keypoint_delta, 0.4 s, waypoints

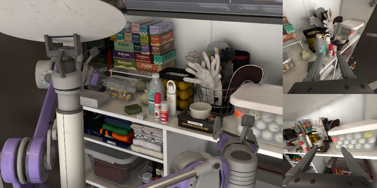R 229 441 874, 18 7 98, 92 34 -20, 80. L -55 411 1129, 90 40 17, 23 -11 -97, 44. Camera 1779, -2 36 93, 100 4 0

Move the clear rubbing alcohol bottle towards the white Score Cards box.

R500499501501501499501501499 L587442498465532611420518576
